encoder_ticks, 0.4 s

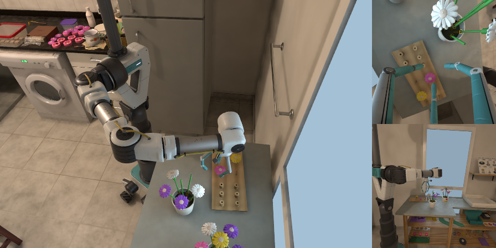R joints 93 21 -96 71 -82 94 65, 562 -41 177, -14 -6 -99, -95 27 12, 65, tips 0 -39 200, 34 19 200, -34 20 199. Torso joints 443. Base. Camera 907 -568 1127, -47 50 -73, 76 65 -5
3106,2290,953,2854,1111,3113,2788,65,0,-39,200,34,19,200,-34,20,199,443,0,0,2048

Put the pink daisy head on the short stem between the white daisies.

3057,2245,940,2925,1031,2991,2909,66,0,-40,200,34,19,200,-34,20,199,443,0,0,2048
